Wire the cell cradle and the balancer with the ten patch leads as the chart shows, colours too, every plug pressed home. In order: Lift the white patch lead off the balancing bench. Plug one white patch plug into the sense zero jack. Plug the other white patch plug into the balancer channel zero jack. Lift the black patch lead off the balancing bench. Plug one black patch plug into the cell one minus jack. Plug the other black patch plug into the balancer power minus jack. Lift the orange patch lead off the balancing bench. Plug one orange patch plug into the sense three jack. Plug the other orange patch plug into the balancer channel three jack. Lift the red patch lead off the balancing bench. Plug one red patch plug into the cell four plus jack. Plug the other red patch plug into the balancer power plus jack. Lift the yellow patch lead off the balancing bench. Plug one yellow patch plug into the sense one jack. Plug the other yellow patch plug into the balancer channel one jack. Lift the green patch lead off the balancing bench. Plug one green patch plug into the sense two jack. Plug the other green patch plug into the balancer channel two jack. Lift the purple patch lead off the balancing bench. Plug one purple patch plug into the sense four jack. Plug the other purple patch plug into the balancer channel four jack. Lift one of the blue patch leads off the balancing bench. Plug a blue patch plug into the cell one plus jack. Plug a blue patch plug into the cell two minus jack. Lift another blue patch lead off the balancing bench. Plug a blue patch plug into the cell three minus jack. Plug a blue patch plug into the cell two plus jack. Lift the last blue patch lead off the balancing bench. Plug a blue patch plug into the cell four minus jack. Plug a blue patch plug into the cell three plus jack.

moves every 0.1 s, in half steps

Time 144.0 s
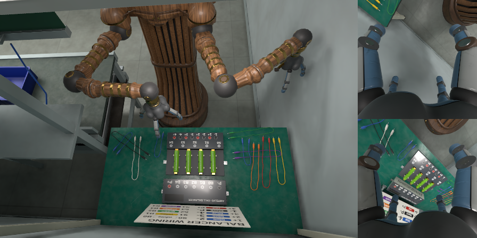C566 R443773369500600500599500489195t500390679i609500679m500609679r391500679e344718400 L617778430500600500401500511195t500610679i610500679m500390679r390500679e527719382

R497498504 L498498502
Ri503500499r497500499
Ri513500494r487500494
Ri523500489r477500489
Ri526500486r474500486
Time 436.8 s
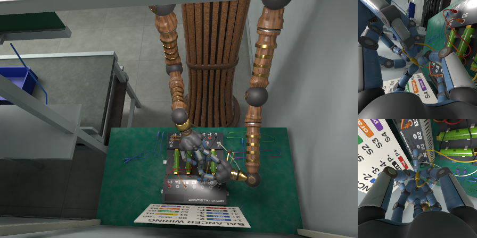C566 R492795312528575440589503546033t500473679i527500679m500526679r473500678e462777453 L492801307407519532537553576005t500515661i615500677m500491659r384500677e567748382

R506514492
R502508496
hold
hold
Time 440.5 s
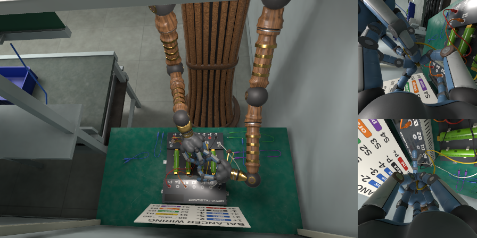C566 R493797311527575440589504545005t500489678i510497681m500514679r485501681e463777452 L492801307407519532537553576015t500519659i615500677m499484661r384500677e567747381

L516494501
L526492497t500502502m500501500
Rt500516491i472502481m500475484r528499482 L530488495
Rt500512494i478502486m500481489r523499487 L536480492t500498500i504500498m500499500r496500498
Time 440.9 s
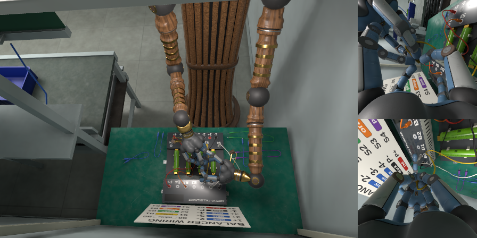C566 R493797311527575440589504545005t500489678i510498681m500513679r485501681e463777452 L496800306407519532537553576018t500522661i615500677m499484661r384500677e569747380

L546468488t500497500i510500495m500498500r490500495
Rt500512493 L555454485i519500489m500497501r483500490
Rr523499486 L565442483t500500501i520500488m501497501r482500489
R500500498502498502500 L565442481i518500488m501498501r484500489
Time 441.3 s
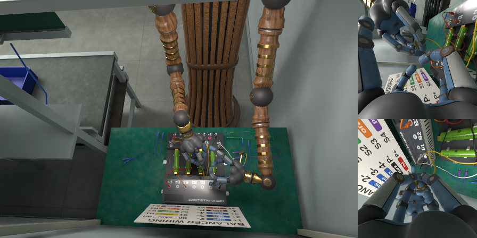C566 R493797311527575440589504545006t500489679i510497681m501514679r485501681e463777452 L509790302407520532537553576018t500519661i632500668m499482662r369500669e574748380

R501504488508494504500 L553452484t500501501i511500492r487500490
R503508474514488507500 L538466490i507500494m500499501r491500493
R502514462521482513500t500513492i476503484m499479487r524499485 L518484497i504500496r494500495
R504514456525480515500t500515491i473503483m499477486r527499484
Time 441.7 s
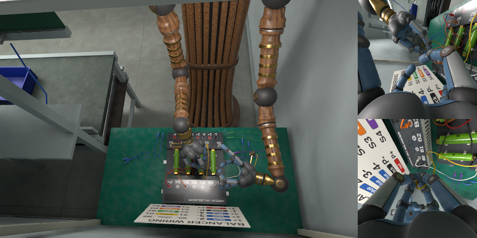C566 R493800305528582451584504554005t500489679i510497681m501514679r485501681e473774440 L517783299407519532537553576020t500520662i644500659m500480662r355500659e577746379

R504514454527480515500t500516490i471503481m499474484r529499482e579454386
R504514454527480517500t500517489i470502479m500473482r530499480 Li501500499r499500499
R504514454525478517500
R502514454525478517500
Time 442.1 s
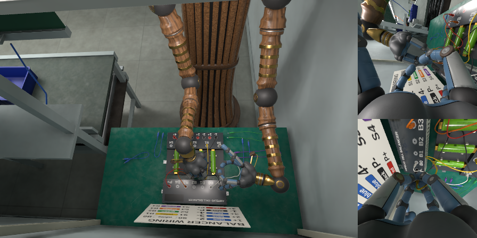C566 R494804295525593473574500568005t500489679i510498681m501513679r485501681e487764415 L517783299407519532537553576020t500520662i645500658m500480663r354500658e577746379

R502516454527480517500
R502518456525480517500
R502526460521482515500
R502536466519484513500
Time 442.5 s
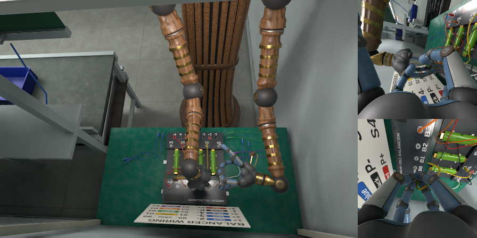C566 R495810285516599496562493578005t500489679i511498681m501513679r486501681e489749393 L517783299407519532537553576020t500520662i645500657m500480663r354500657e577746379

R501554480510490510500
R500570492502496504500
R498570502
R498556504498500500500e493488486
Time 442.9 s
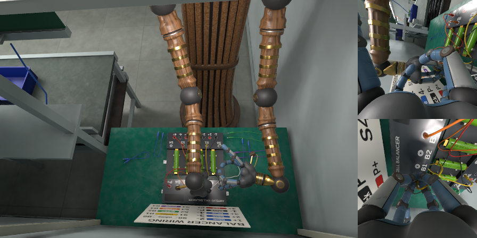C566 R494824282512599503558491581005t500489679i511498681m501513679r486501681e486742385 L517783299407519532537553576020t500520662i645500657m500480663r354500657e577746379

R500532506e499488488
Rt500515491i473502482m499477485r526499483
Rt500512493i477502486m499480489r522499487
hold
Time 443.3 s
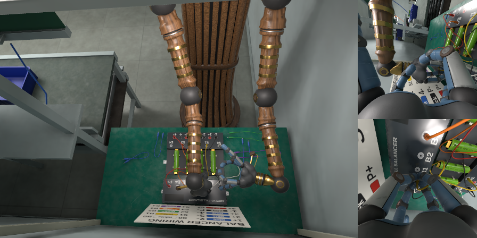C566 R495828282512599503558491581006t500489679i511498681m501514679r485501681e486742384 L517783299407519532537553576020t500520662i645500657m500480663r354500657e577746379

hold
Rm499480488
R498496502 L496496504
R496496504
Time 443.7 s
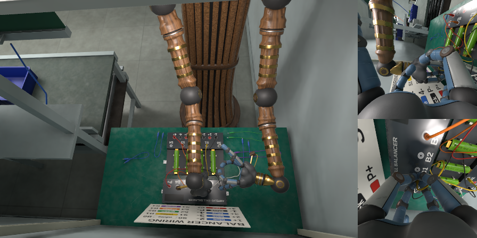C566 R495828282512599502558491581006t500489679i510497681m501514680r485501681e486742385 L517783299407519532537553576020t500520662i645500657m500480663r354500657e577746379

L496498504
hold
hold
hold
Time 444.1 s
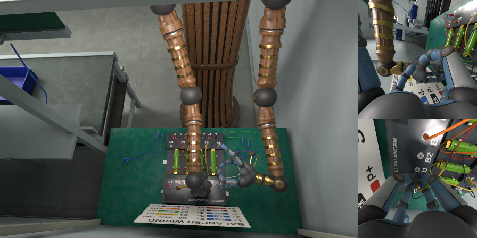C566 R494828282512599502558491581005t500489679i510497681m501514680r485501681e486742385 L517783299407519532537553576020t500520662i645500657m500480663r354500657e577746379

R500502502500500502500
R500508502502500504500
R500510504502500506500
R498508504502500506500
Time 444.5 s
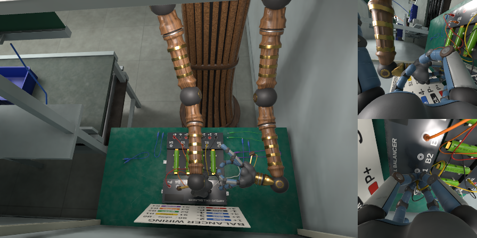C566 R495830282508600504558492581005t500489679i510497681m501514680r485501681e486740383 L517783299407519532537553576020t500520662i645500657m500480663r354500657e577746379

R498504504
hold
R498498504 L498496504
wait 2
R498502504502500494500
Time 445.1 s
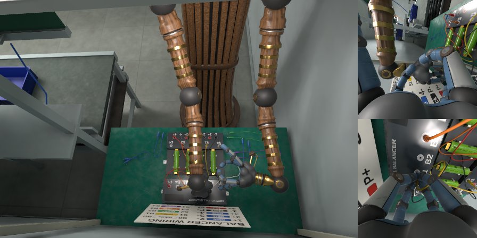C566 R494831282508600504559492581005t500489679i510497681m501514680r485501681e486740382 L517783299407519532537553576020t500520662i645500657m500480663r354500657e577746379

R496506504503500488500
R496506504504500490500
R498504504
R498504504500500498500
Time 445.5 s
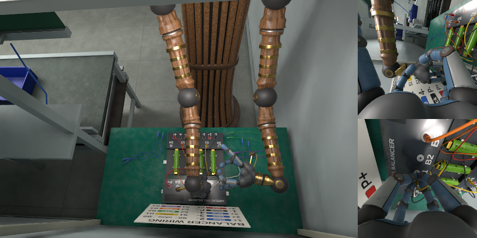C566 R494833282514599507558487580005t500489679i510497681m501514680r485501681e483738380 L517783299407519532537553576020t500520662i645500657m500480663r354500657e577746379

R500506506
R500506504
R498508504
Rt500514491i474502483m499478486r525499484
